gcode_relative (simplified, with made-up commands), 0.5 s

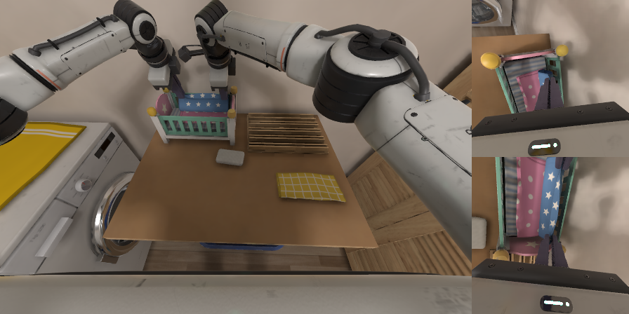R 689 43 145, 46 -2 -89, 89 -3 46, 8. L 692 205 147, 46 -2 -89, 89 -2 46, 3. Base. Head 0 52. Camera 145 0 464, 62 0 -79, 0 -100 0

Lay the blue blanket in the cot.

T1 G91 G1 X-16.9 Y1.2 Z-22.6 A0.1 B4.8 C0.1 S5.2
T2 G91 G1 X-16.5 Y0.8 Z-22.6 A0.2 B4.8 C0.0 S5.3
